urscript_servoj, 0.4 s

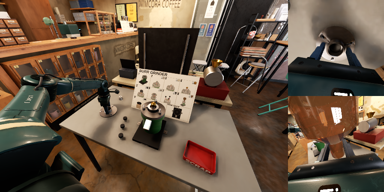R joints 89 69 -105 78 13 59 71, 553 -301 276, 41 91 1, 91 -41 0, 42. L joints 89 64 -116 62 103 -67 -58, 474 543 25, -1 0 -100, -81 -59 0, 68. Torso joints 345. Base. Head 29 35. Camera 107 42 531, 72 39 -57, 48 -88 0
servoj([1.5485, 1.2075, -1.8247, 1.3547, 0.2321, 1.0344, 1.2478]) # right
rq_move(158) # right
servoj([1.5534, 1.1196, -2.0218, 1.0834, 1.7904, -1.1627, -1.0174]) # left
rq_move(97) # left
set_torso([0.345])
set_base([0.000, 0.000, 0.0000])
set_head([0.5008, 0.6059])

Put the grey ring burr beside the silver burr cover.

servoj([1.5485, 1.2082, -1.8241, 1.3556, 0.2330, 1.0345, 1.2474]) # right
rq_move(181) # right
servoj([1.6557, 1.1640, -1.9916, 1.1553, 1.7331, -1.2802, -0.9755]) # left
rq_move(60) # left
set_head([0.4993, 0.6048])
